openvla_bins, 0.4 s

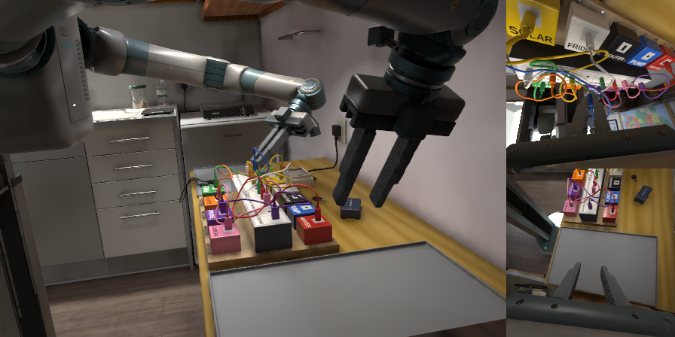R 148 37 549, -19 79 58, 97 6 24, 46. L 14 -20 1017, -59 73 -35, 65 16 -75, 11. Base. Camera 400, -6 -96 -26

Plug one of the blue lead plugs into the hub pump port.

128 128 128 128 128 128 92 128 139 131 128 128 128 0 128 128 128
